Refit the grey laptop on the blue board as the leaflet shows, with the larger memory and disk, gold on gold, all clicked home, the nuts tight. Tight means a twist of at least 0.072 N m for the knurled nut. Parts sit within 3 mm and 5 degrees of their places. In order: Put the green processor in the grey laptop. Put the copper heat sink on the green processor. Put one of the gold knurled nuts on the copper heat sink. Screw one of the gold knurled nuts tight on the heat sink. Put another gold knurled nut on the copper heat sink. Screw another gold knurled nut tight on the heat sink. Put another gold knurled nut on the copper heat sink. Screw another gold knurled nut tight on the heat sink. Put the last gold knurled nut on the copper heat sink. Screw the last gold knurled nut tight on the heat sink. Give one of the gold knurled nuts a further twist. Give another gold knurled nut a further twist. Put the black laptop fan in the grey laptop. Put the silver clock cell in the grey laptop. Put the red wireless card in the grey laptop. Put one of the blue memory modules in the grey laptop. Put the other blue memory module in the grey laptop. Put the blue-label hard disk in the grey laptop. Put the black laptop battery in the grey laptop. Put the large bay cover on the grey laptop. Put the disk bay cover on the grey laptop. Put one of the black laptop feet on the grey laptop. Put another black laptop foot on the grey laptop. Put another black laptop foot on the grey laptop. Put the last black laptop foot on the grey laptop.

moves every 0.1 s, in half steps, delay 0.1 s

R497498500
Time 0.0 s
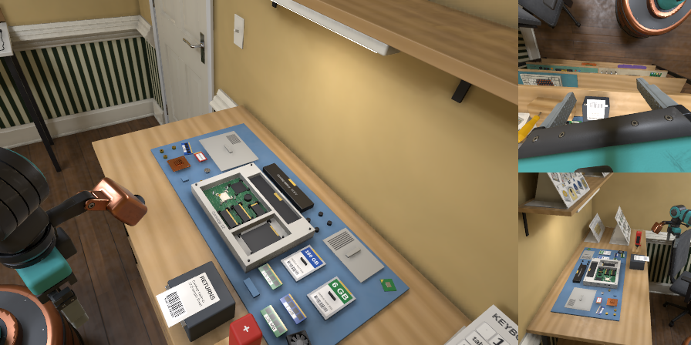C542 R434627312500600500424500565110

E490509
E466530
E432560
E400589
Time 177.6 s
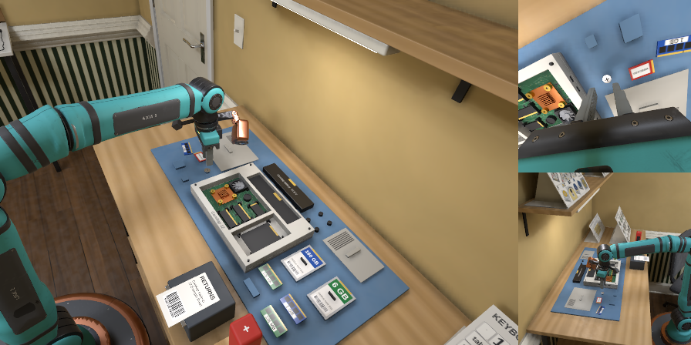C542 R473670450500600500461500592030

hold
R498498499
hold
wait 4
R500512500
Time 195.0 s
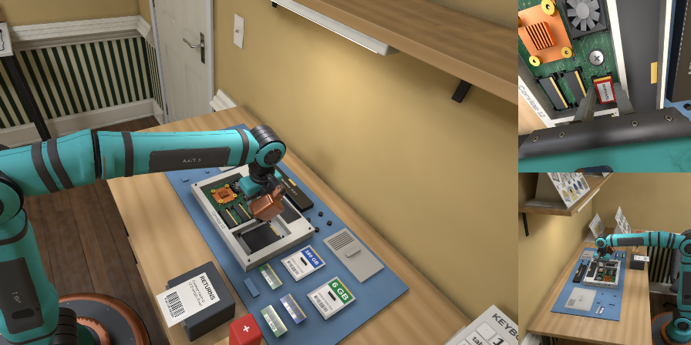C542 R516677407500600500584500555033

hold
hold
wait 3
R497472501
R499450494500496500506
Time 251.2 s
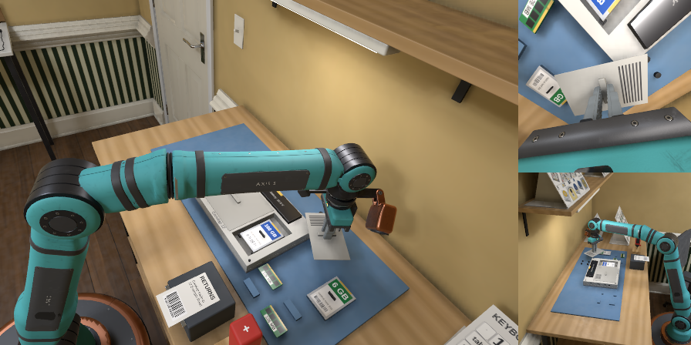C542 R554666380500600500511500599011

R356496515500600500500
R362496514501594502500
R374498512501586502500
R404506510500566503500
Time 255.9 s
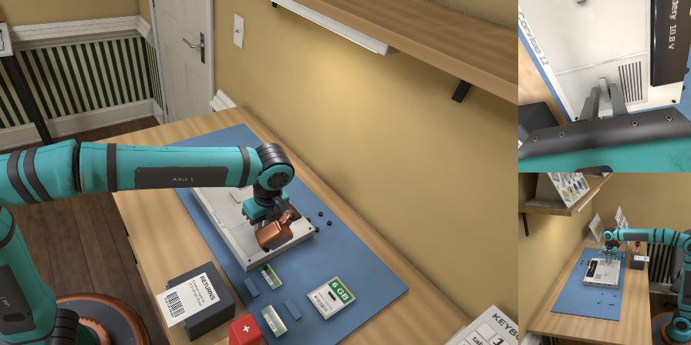C542 R519671384500600500583500555021

R547468527500550500500
R575476542500576500500
R589486551500592500500
R597494557500600500500
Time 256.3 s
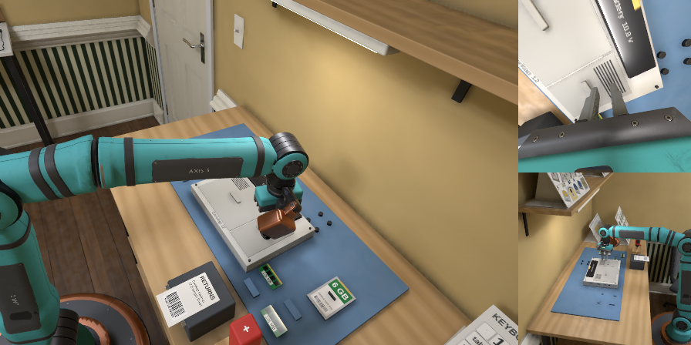C542 R530667390500600500598500518021

R599498557500602500500
R597498557500600500500
R588500551500592500500
R566508539502570499500
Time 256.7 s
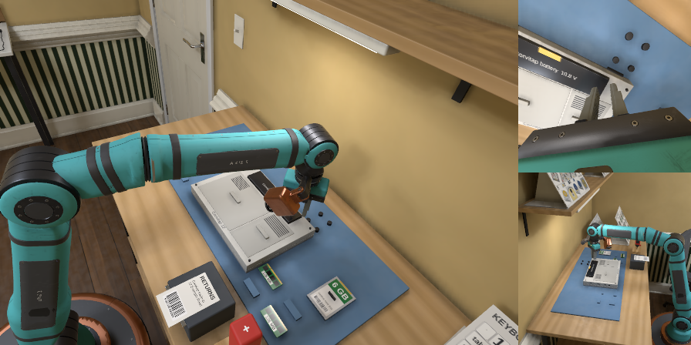C542 R548667400500600499591500458021

R542516524502546499500
R519514512502524499500
R506506505
hold
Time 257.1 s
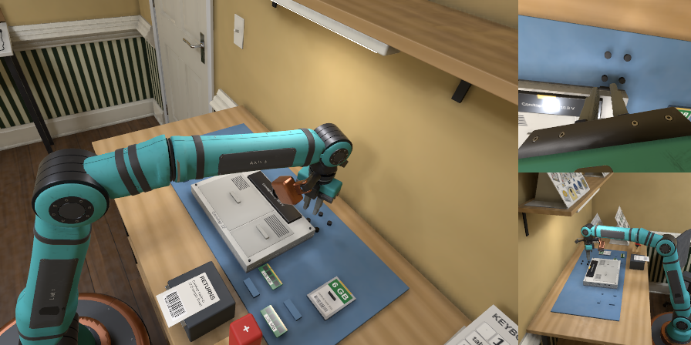C542 R554670403500600500580500440021

hold
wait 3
R498514501
R500532503
R500548503
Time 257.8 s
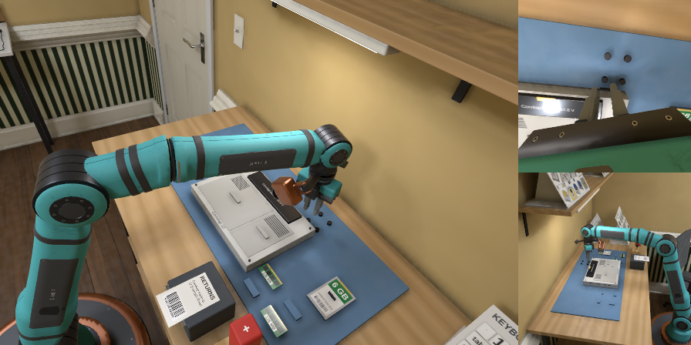C542 R554673404500600500580500440021

R498550501
R497542500
R497530500
R497516500
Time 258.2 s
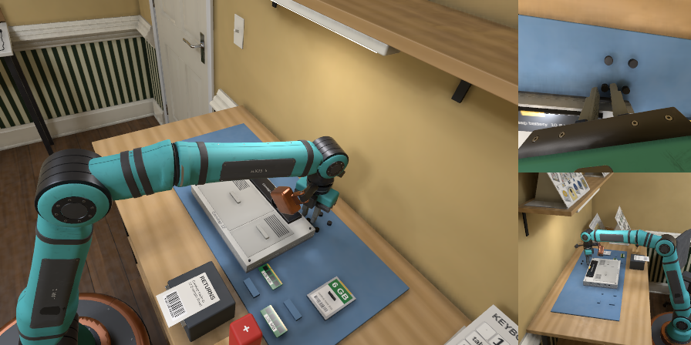C542 R554681404500600500580500440021

R497508500
hold
hold
hold
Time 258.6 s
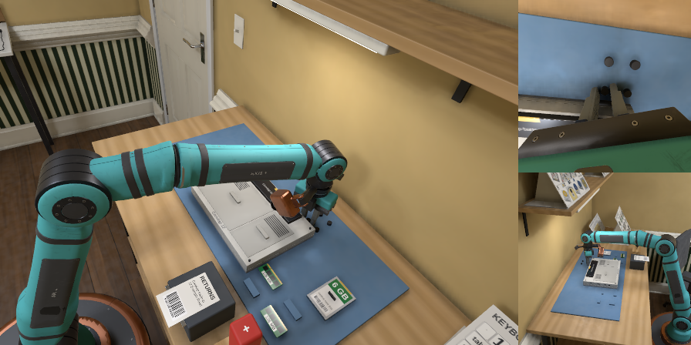C542 R554682404500600500580500440021

R498496501500500500489
hold
hold
R497498500500500500496
R497498500500500500496
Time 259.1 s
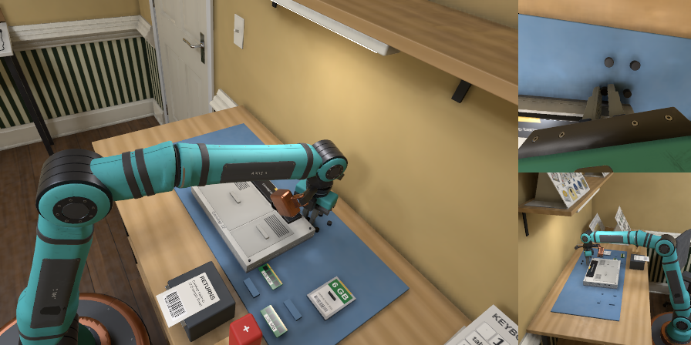C542 R554682404500600500580500440013

R497498500500500500504
R497496500
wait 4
R497480500
R497460500
R497434500
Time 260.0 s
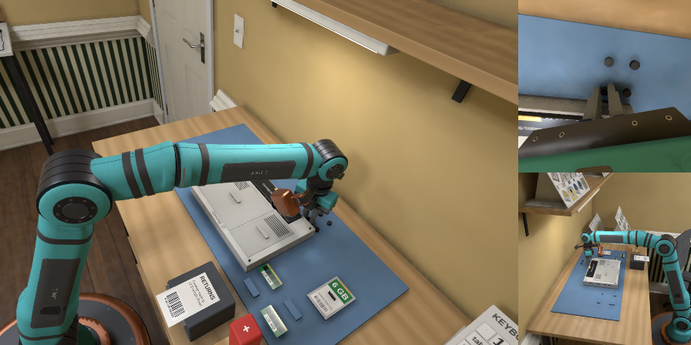C542 R554680404500600500580500440013

R492422493500496500500
R464426465500472500500
R429442431500444500500
R396464401501420497500
